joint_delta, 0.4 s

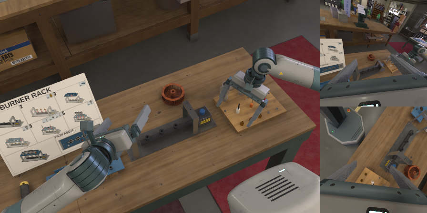R joints 75 57 -62 113 -84 93 -62, 551 -271 168, 2 28 -96, 89 44 15, 128. L joints 79 55 -41 143 69 -74 -103, 537 141 413, 72 -56 -41, -39 -81 43, 128. Torso joints 659. Base. Camera -32 235 1162, 58 -21 -78, -41 -91 -6

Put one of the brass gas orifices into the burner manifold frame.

R569504374487457505471500 L498501500501499501500500 T501 B500500500
